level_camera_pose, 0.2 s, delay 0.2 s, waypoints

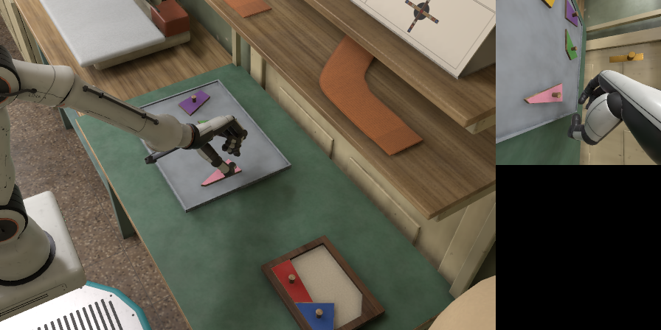R -28 1102 1038, 65 75 -13, 18 1 98, 15, tips 24 41 155, 24 93 157, 9 61 105, -14 57 94, -30 55 84. Camera 1980, 0 73 68, 100 0 0
R493775510565575487518501598015t500500500i500500500m500500500r500500500l500500500

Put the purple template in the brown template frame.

R480776542566575490516500599016t499500500i500499500l500500499
